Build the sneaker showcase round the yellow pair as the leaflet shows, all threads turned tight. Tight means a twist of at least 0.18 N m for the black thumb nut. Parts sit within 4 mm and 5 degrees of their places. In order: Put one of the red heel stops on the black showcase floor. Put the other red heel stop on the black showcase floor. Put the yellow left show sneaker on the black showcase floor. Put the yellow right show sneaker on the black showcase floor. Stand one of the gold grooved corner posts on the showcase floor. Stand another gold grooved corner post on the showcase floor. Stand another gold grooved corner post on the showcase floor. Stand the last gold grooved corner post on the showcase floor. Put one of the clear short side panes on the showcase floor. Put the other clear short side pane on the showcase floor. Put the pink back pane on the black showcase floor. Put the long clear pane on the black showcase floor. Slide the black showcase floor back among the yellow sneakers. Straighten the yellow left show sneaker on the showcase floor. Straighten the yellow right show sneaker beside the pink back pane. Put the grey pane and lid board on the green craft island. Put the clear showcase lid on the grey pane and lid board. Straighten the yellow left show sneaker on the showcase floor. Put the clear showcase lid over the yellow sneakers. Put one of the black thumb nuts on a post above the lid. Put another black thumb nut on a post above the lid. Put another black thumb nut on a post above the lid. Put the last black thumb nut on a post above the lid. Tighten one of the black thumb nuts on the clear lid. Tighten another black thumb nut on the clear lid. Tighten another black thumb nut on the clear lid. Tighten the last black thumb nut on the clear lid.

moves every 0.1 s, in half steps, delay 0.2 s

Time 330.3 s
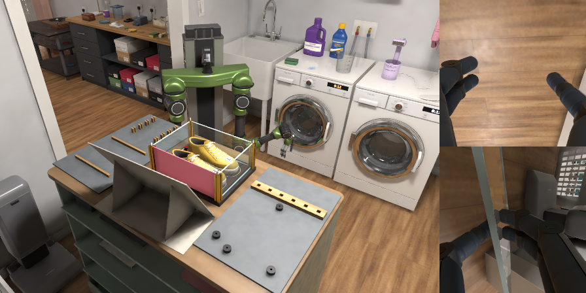C533 R332877665469562428475422443000t500475643i512492642m488492643e424829729 L627851766500600500569500573082t500550646i512452647m488451647e536829755

Re498452500 L500454500e500452500
Re496450499 L500452500e500450500
Re495448497 L502448502e500450500
Re493448496 L502446502e502448500
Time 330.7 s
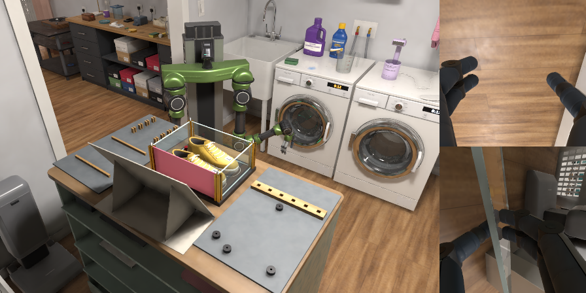C533 R332877665469562428475422443000t500475643i512492642m488492643e423821729 L627843766500600500569500573082t500550646i512452647m488451647e536821755

Re493448496 L500446502e502448500
Re491448496 L500446500e502450500
Re489448496 L500444500e502450500
Re487448495 L500444500e502450500
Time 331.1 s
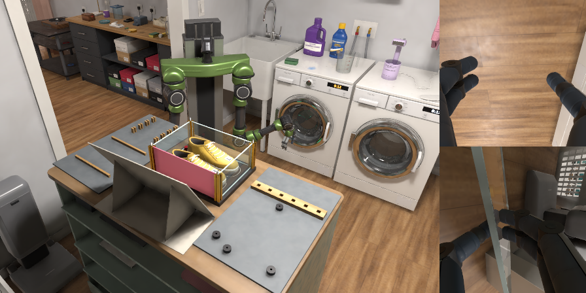C533 R332877665469562428475421443000t500475643i512492642m488492643e422812728 L627833766500600500569500573082t500550646i512452647m488451647e536812755

Re487448493 L500444500e502450500
Re485448493 L500448500e502450500
Rt500520493i500484489m500487491e483448493 L500450500e500450500
Re481446492 L500450502e500450500
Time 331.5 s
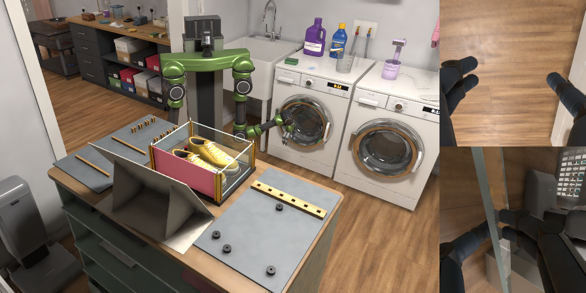C533 R332877665469562428475421443000t500475643i512492642m488492643e420802727 L627823766500600500569500573082t500550646i512452647m488451647e536803755

Re479446492 L500450502e500450500
Re478446489 L502450502e500450500
Re476446489 L502454500e500450500
Re474444489 L502456500e498450500
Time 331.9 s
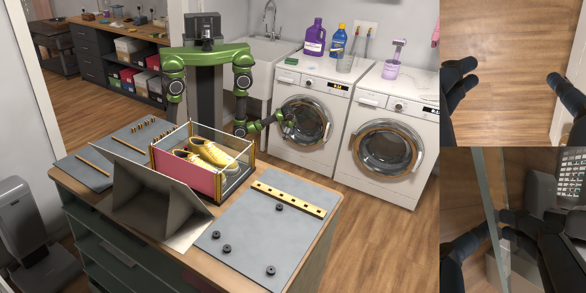C533 R332877665469562428475421443000t500474643i512492642m488492643e417793726 L627814766500600500569500573082t500550646i512452647m488451647e536794755

Re470442488 L500458500e496450499
R500496502e468442486 L500462500e494450501
Re470450488 L500466500e496458499
Re474458489 L500470502e498466500
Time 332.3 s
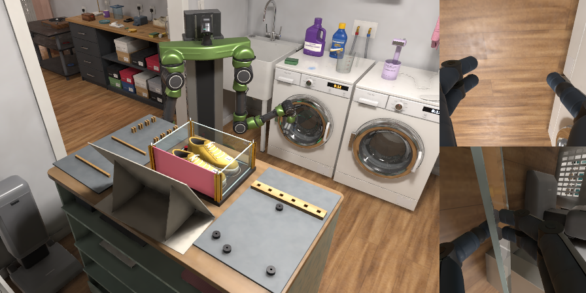C533 R332877665469562428475421443000t500474643i512492642m488492643e412783724 L627806766500600500569500573082t500550646i512452647m488451647e536785755

Re477466491 L500472502e500472500
R500494500e481470492 L502476502e500476500
Re479474492 L502480500e500480500
L502484500e500484500
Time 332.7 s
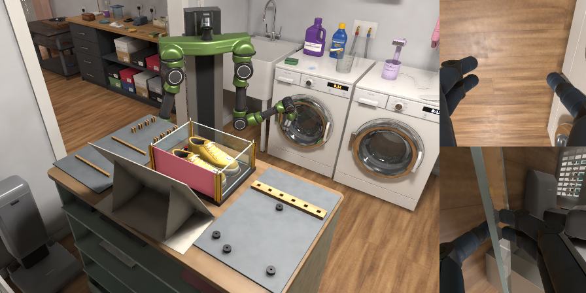C533 R332877665469562428475421443000t500474643i512492642m488492643e406775721 L627801766500600500569500573082t500550646i512452647m488451647e536778755

L500488500
hold
hold
hold
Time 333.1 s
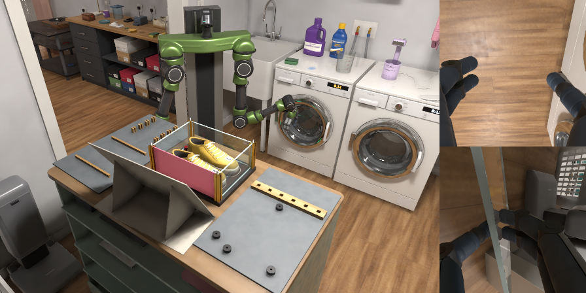C533 R331877665469562428475421443000t500474643i512492642m488492643e403770720 L627797766500600500569500573082t500550646i512452647m488451647e536775755

R500484498505500497500
R501470496511500496500
R498452491520500492500
R498438489527500489500t500520494i500484488m500486490 L502500502
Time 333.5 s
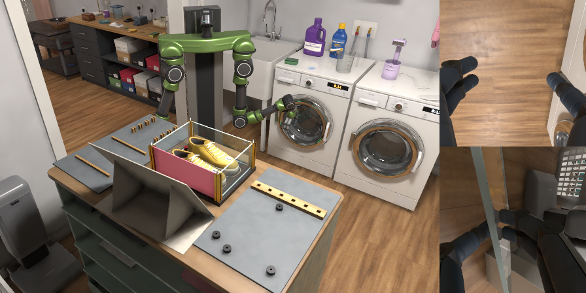C533 R332877665469563428475422443000t500474643i512492642m488492643e403771720 L627797766500600500569500573082t500550646i512452647m488451647e536775755

R495432487531500488500
R495432487531500488500
R493436486531500488500
R493440484531500488500
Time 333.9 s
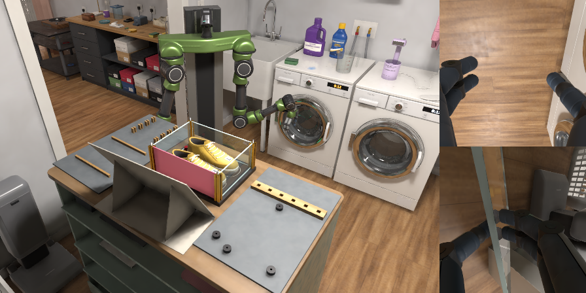C533 R331868663474574439470433432000t500474644i512492642m488492642e407772720 L627797766500600500569500573082t500550646i512452647m488451647e536775755

R492446480531500488500
R490452478529500487500
R487456473527498489500
R487460471523498488500
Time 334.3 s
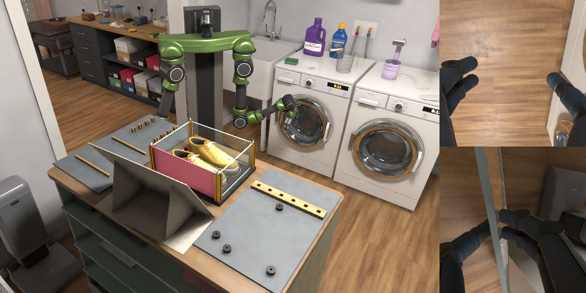C533 R330858661480587454465450420000t500474644i512492642m488491642e403770715 L627797766500600500569500573082t500550646i512452647m488451647e536775755

R486464469520500490500i500482487
R486468467518500491500
R487472471515500495500
R489476475511498496500
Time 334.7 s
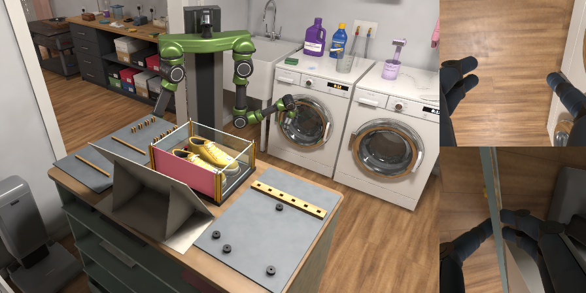C533 R328852656486594468463465414000t500474644i512492643m488492642e395764706 L627797766500600500569500573082t500550646i512452647m488451647e536775755

R495482485507498497500
hold
R500492500
hold
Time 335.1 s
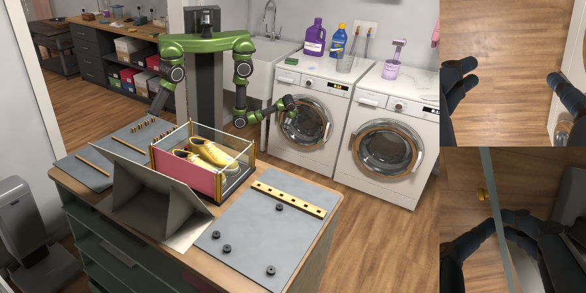C533 R326850651489596475462473411001t500474644i512492643m488492643e388758699 L627797766500600500569500573082t500550646i512452647m488451647e536775755

hold
hold
hold
hold
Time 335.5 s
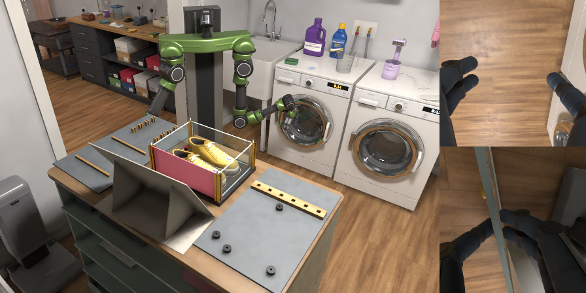C533 R326849651490597476462474411001t500475644i512492643m488492643e388758698 L627797766500600500569500573082t500550646i512452647m488451647e536775755

R502490500
hold
hold
hold
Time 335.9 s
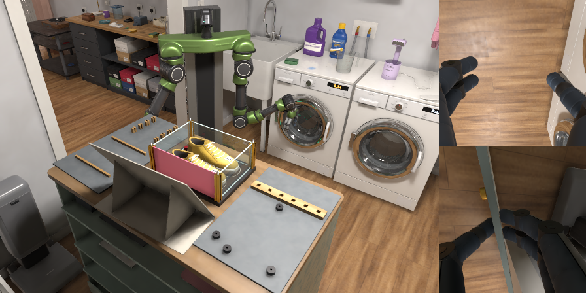C533 R326849651490597476462474411001t500475644i512492643m488492643e388758698 L627797766500600500569500573082t500550646i512452647m488451647e536775755

hold
R500492502
R500486502e500492500 L502496500e500492500
R500478502t500519494i500481486m500485489e500484500 L502488500e500484500
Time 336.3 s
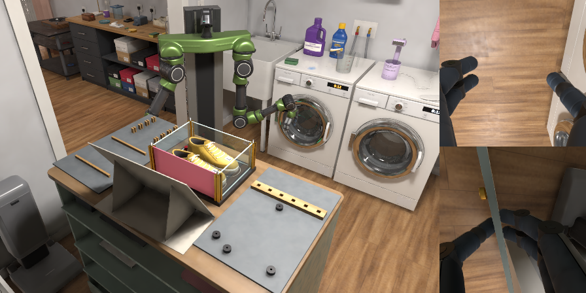C533 R326849651490597476462474411001t500475644i512492643m488492643e388758698 L627797766500600500569500573082t500550646i512452647m488451647e536775755

R500472502e500476500 L502480502e500476500
R500464502e500470500 L502472502e498470500
R500458500e500464500 L500464502e498464500
R502448500e500458500 L500456502e500456500
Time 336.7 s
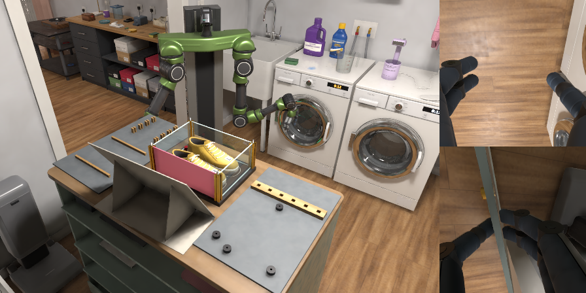C533 R326847651490597476462474411001t500474644i512492643m488492643e388756698 L627795766500600500569500573082t500550646i512452647m488451647e536773755

R502442500e502454500 L502450502e500452500
R502434502e504452503 L502444502e504450501
R502432502e504452503 L502440500e504448501
R500436502e502450502 L502444500e502448500
